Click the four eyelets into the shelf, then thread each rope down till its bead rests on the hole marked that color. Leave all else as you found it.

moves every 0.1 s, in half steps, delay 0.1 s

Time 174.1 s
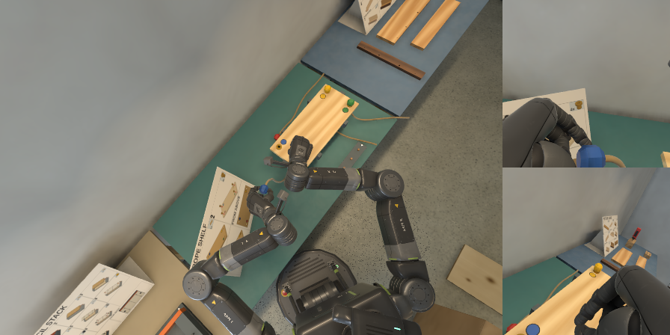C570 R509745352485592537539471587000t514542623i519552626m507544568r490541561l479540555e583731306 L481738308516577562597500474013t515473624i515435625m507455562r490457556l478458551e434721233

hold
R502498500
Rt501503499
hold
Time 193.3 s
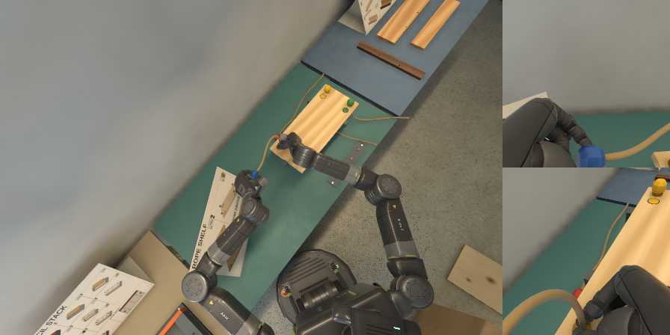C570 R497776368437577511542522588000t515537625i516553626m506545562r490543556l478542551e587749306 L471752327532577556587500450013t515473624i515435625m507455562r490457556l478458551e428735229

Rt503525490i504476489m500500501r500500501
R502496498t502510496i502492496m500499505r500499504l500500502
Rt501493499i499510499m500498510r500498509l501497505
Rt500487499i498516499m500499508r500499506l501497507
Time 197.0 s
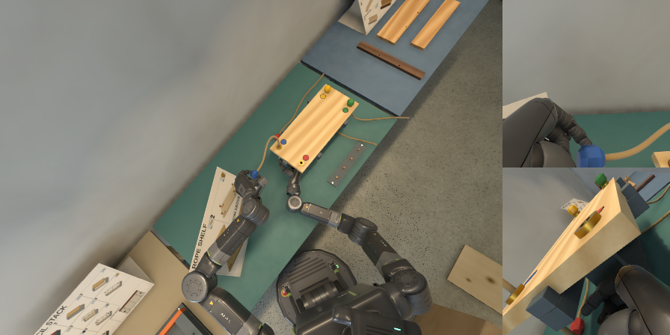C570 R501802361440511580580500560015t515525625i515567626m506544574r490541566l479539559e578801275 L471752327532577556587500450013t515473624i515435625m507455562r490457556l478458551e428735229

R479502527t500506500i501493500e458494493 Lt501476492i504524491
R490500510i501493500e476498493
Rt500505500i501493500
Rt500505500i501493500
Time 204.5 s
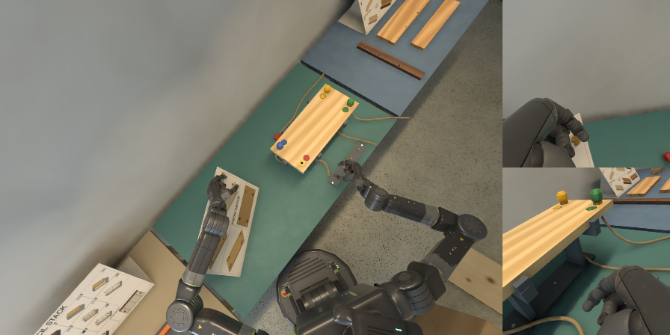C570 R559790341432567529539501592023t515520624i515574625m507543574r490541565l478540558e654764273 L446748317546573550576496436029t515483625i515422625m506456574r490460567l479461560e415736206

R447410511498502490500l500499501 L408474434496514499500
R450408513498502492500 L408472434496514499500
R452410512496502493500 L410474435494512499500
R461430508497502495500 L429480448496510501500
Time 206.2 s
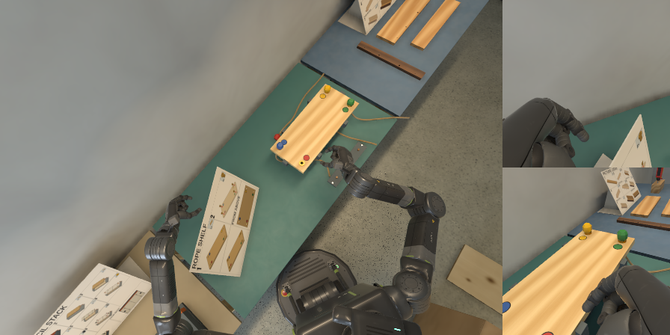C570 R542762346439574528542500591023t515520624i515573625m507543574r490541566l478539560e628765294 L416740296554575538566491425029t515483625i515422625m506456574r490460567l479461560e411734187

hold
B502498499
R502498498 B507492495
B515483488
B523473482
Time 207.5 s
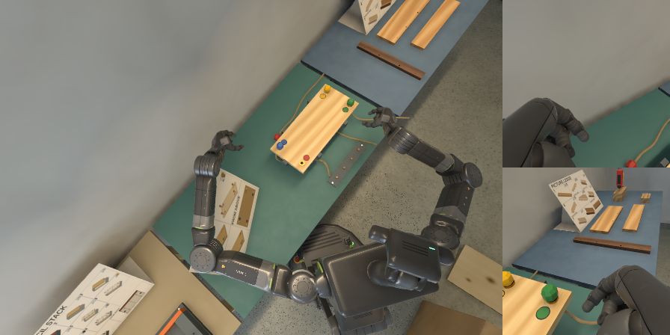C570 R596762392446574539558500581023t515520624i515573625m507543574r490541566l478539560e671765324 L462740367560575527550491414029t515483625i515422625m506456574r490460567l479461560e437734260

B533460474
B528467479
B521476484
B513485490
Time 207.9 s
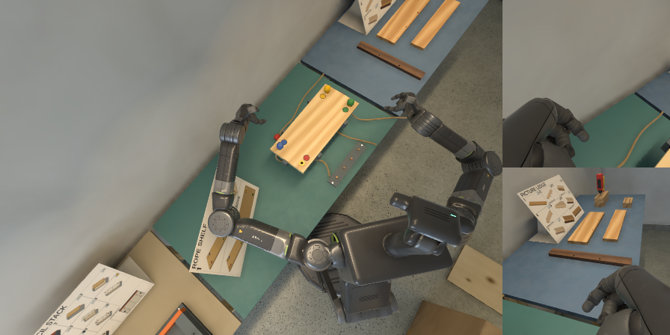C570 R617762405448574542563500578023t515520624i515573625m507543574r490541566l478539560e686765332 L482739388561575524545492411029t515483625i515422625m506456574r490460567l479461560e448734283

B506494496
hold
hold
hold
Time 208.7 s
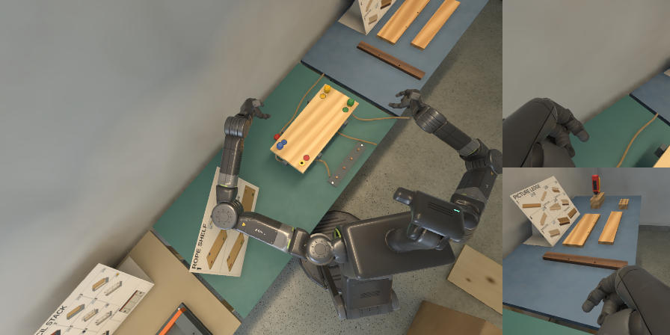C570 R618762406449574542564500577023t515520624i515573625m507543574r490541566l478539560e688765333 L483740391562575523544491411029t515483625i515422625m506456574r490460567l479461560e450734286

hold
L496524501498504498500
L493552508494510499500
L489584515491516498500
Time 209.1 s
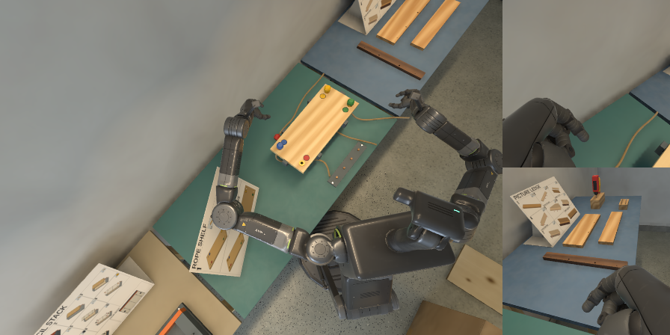C570 R618762406449574543564500577023t515520624i515573625m507543574r490541566l478539560e688765333 L482745391563575520541489410029t515483625i515422625m506456574r490460567l479461560e450736287

L485598517491518498500
L485610517489518498500
L491610514491518498500
R502498498 L498610509494514499500e510532518
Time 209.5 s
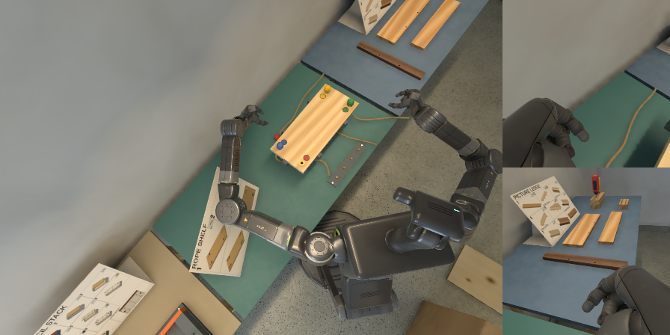C570 R618762406449574543564500577023t515520624i515573625m507543574r490541566l478539560e688765333 L480766394566575506529482406029t515483625i515422625m506456574r490460567l479461560e452744291

L505610505494510499500
L511610502496508501500
L518610498
L521608493
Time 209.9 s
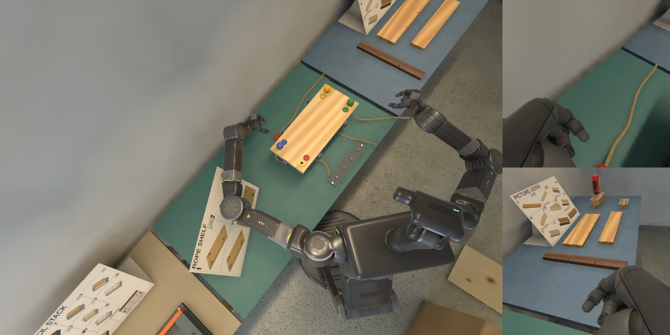C570 R618762406448574543564500577023t515520624i515573625m507543574r490541566l478539560e688765333 L482789395566575500523480405029t515483625i515422625m506456574r490460567l479461560e454752293

L523604493500500500500
L519586494
L515568495
L511544496
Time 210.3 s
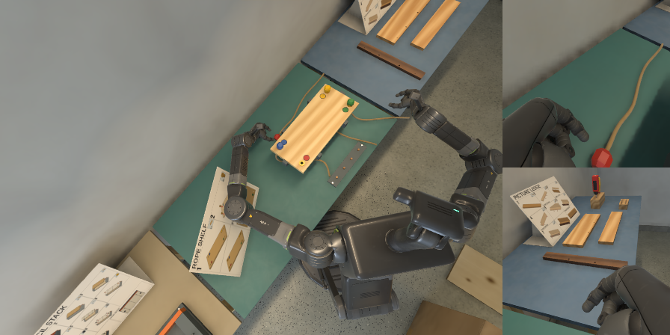C570 R618762406449574543564500577023t515520624i515573625m507543574r490541566l478539560e688765333 L485806394566575500523479405029t515483625i515422625m506456574r490460567l479461560e456758293

L509528496
L506510499
L502502498
hold
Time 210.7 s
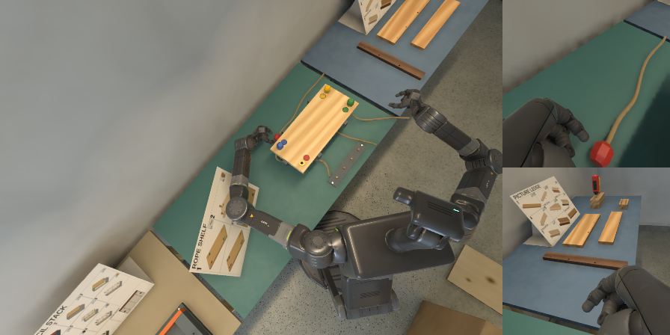C570 R618762406449574543564500577023t515520624i515573625m507543574r490541566l478539560e688765333 L486812394566575500523479405029t515483625i515422625m506456574r490460567l479461560e457761293

hold
hold
hold
L502496500
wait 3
L515514511499498496500t500494500i500505500e512504516
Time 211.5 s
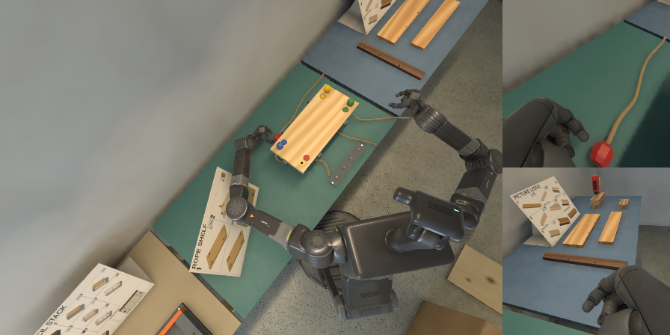C570 R618762406449574543564500577023t515520624i515573625m507543574r490541566l478539560e688765333 L486812394566575500523479405029t515483625i515422625m506456574r490460567l479461560e457761293

L529532522499498494500e522516528
L531542520498498492500e524524526
L522540509499496494500t500495500i500505500e517524515
L509522502501496496500t500495500
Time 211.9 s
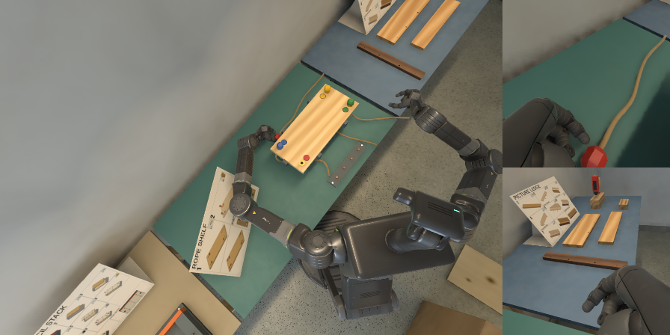C570 R618762406449574542564500577023t515520624i515573625m507543574r490541566l478539560e688765333 L491818398569572500523477405021t515478625i515427625m506456574r490460567l479461560e461765297

Li500504500
Lt500499500i500501500
Lt500495499i501506499r500500499l500500499
Lt500489497i501512497m500500497r500500497l500500497
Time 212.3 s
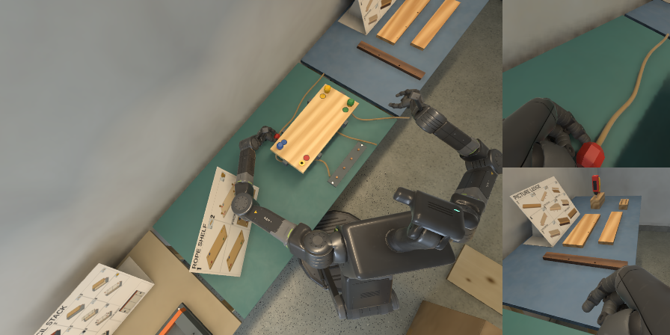C570 R618762406448574543564500577023t515520624i515573625m507543574r490541566l478539560e688765333 L492820398570571501524477406018t515475625i515428626m506456574r490460567l479461560e461766297

L500494500t501486496i502515496
L493470497i501514497m500500497r500500497l501500497
L483442498t501486497i501514497m500500497r500500497l501499497
L471410496m500500497r500500497
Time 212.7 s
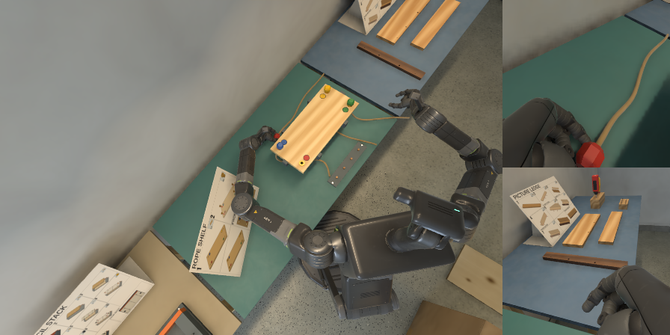C570 R618762406449574543564500577023t515520624i515573625m507543574r490541566l478539560e688765333 L492819398570571501524477406015t515474624i516430625m506456571r490460564l479461557e461765297

L464394495m500500497r500500497l500500498
L465384497m500500497r500500497l500500498
L467382497e485450497
L470382494m500500497r500499497l500499498e487448497
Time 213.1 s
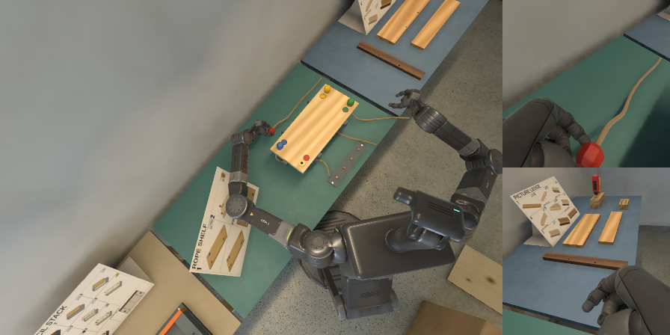C570 R618762406448574543564500577023t515520624i515573625m507543574r490541566l478539560e688765333 L484796398570571501524478406015t515473624i514430625m506456567r490460559l479460553e456755295

L472380494502498498500e489452494
L479380490505494495500e487458486
L486380485509490494500m500499498r500499499l500499499e483462477
L494378481511488494500e482462473
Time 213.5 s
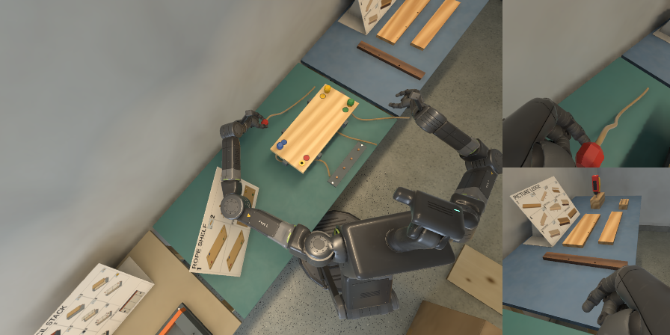C570 R618762406449574543564500577023t515520624i515573625m507543574r490541566l478539560e688765333 L479775397571570504526479406015t515473624i514430625m506456564r490459557l479460552e454747294

L497380478510486492500
L503380477512484489500r499499499
L507382474514482489500
L511382473516482488500
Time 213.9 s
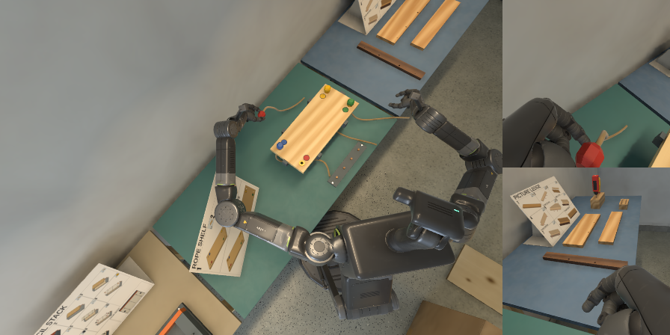C570 R618762406449574543564500577023t515520624i515573625m507543574r490541566l478539560e688765333 L478748393574564518536485408016t515473624i514430625m506455563r490458556l478459551e450739286

L512382471516482488500
L516382470514482489500e491468475
L518384470514484489500e495466478
L520384469514484489500
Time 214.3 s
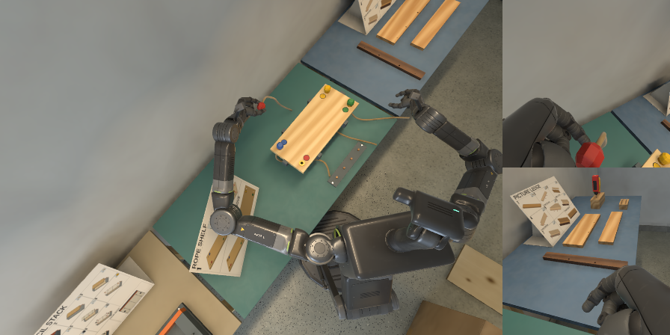C570 R618762406449574543564500577023t515520624i515573625m507543574r490541566l478539560e688766333 L481724388575556534547491412016t515473624i514430625m506455563r490458556l478459551e448733280

L520384469516482490500
L521384467514482491500
L523384466514482489500
L527386465514484489500
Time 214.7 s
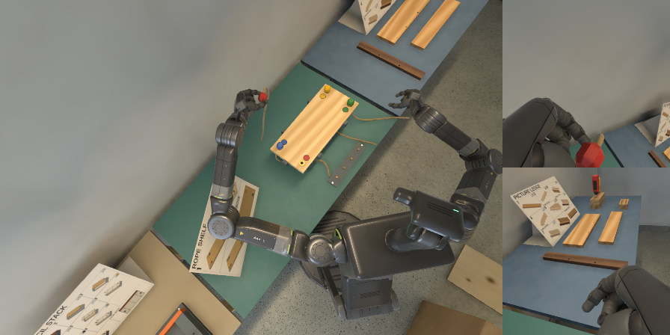C570 R618762406449574543564500577023t515520624i515573625m507543574r490541566l478539560e688765333 L485701382574546549557496418016t515473624i514430625m506455563r490458556l478459551e448728279

L528390467514484491500t500487496i503515496r500499499
L525406472510486492500
L518426478509490494500e507470505
L513450485507494494500
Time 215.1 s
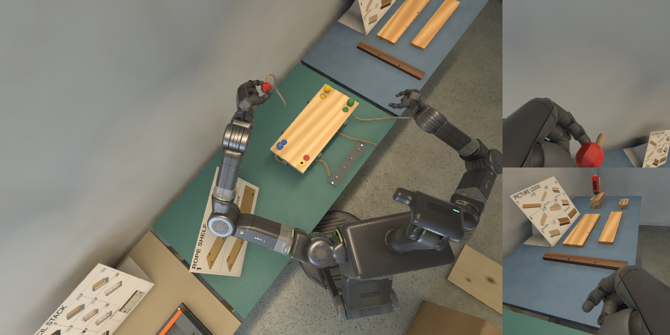C570 R618762406449574543564500577023t515520624i515573625m507543574r490541566l478539560e688765333 L489682377571538560565499424016t515474624i515430625m506455563r490457556l478459551e450723281

L508468490505496497500
L505484493
hold
hold
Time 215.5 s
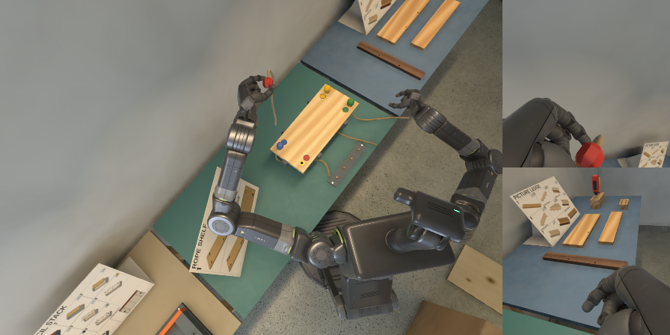C570 R618762406449574543564500577023t515520624i515573625m507543574r490541566l478539560e688765333 L490675376570534563567500426016t515474624i515430625m506455563r490457556l478459551e450719281

hold
hold
hold
L502500500
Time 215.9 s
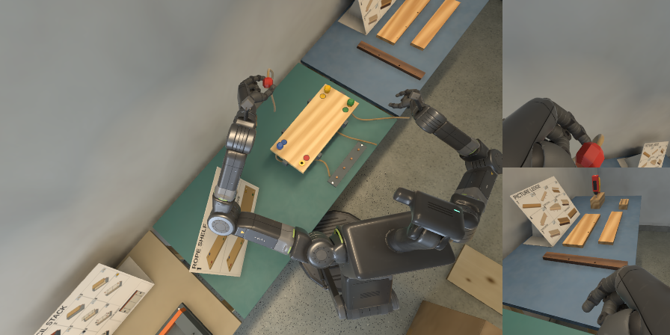C570 R618762406449574543564500577023t515520624i515573625m507543574r490541566l478539560e688765333 L490675375570534563567500426016t515474624i515430625m506455563r490457556l478459551e450719281

L502500500500498500500
hold
hold
hold
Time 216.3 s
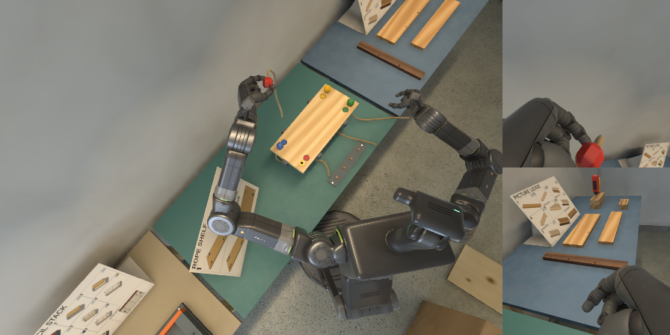C570 R618762406449574543564500577023t515520624i515573625m507543574r490541566l478539560e688765333 L490675376569534564568500426016t515474624i515430625m506455563r490457556l478459551e450719281

hold
hold
hold
hold
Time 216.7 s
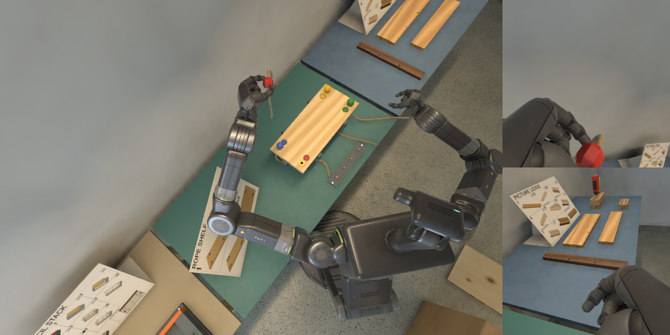C570 R618762406449574543564500577023t515520624i515573625m507543574r490541566l478539560e688765333 L490675376569534564568500426016t515474624i515430625m506455563r490457556l478459551e450719281

Lt502486497i501514497
hold
hold
hold
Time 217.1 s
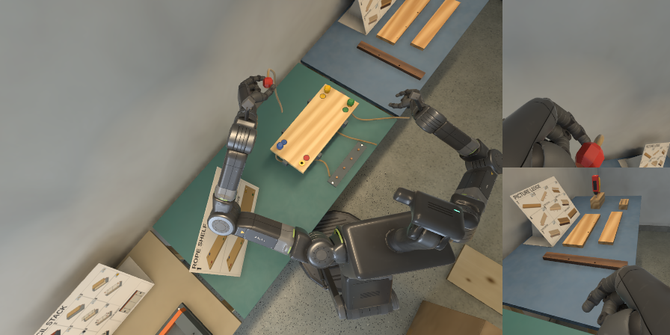C570 R618762406449574543564500577023t515520624i515573625m507543574r490541566l478539560e688765333 L491675376569534564568500426016t515473624i515430625m506455563r490457556l478459551e450719281

hold
hold
hold
hold
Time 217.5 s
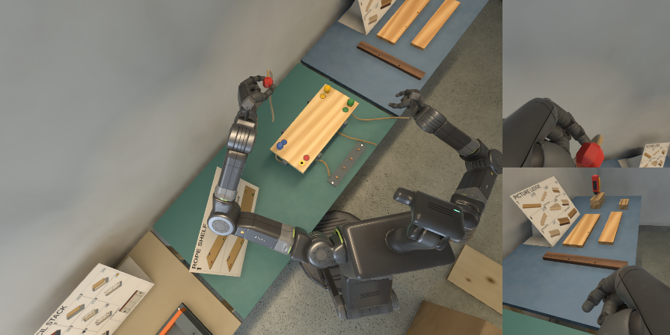C570 R618762406449574543564500577023t515520624i515573625m507543574r490541566l478539560e688765333 L491675376569534564568500426016t516473624i514430625m506455563r490457556l478459551e450719281

hold
hold
hold
hold
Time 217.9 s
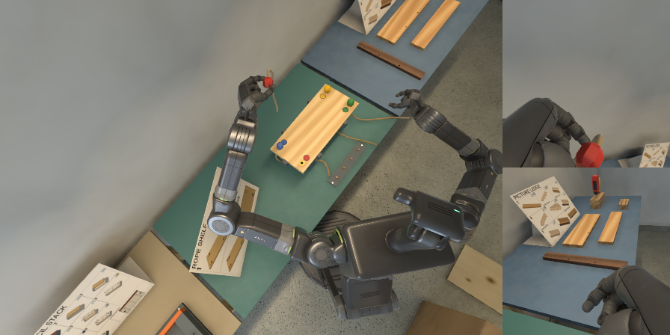C570 R618762406449574543564500577023t515520624i515573625m507543574r490541566l478539560e688765333 L491675376569534564568500426016t516473624i514430625m506455563r490457556l478459551e450719281

hold
Lt500487497i503515496
hold
hold
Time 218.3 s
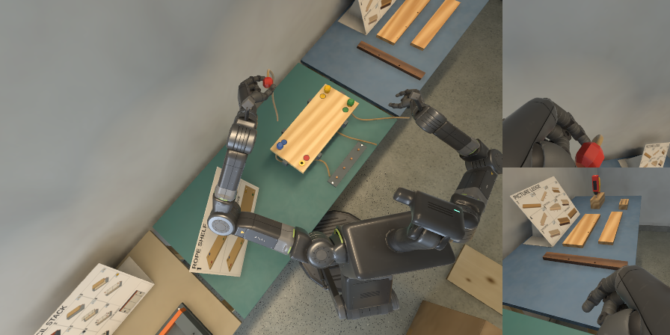C570 R618762406449574543564500577023t515520624i515573625m507543574r490541566l478539560e688765333 L491675376569534564568500426016t515474624i515430625m506455563r490457556l478459551e450719281

hold
hold
hold
hold
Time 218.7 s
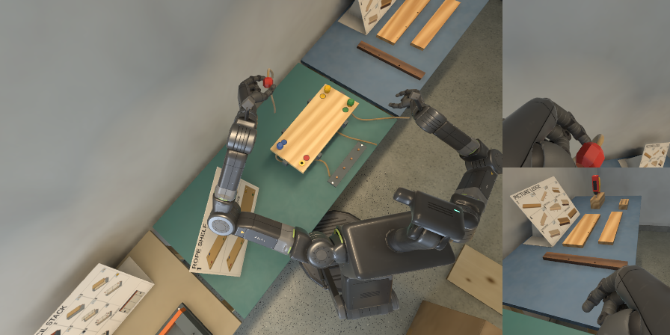C570 R618762406449574543564500577023t515520624i515573625m507543574r490541566l478539560e688765333 L491675376569534564568500426016t515474624i515430625m506455563r490457556l478459551e450719281

hold
hold
hold
hold
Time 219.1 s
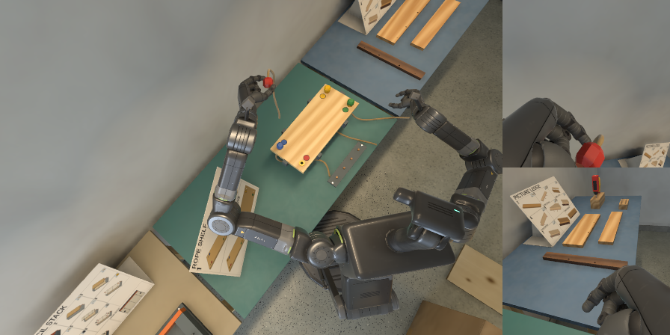C570 R618762406449574543564500577023t515520624i515573625m507543574r490541566l478539560e688765333 L491675376569534564568500426016t515474624i515430625m506455563r490457556l478459551e450719281

hold
hold
hold
hold
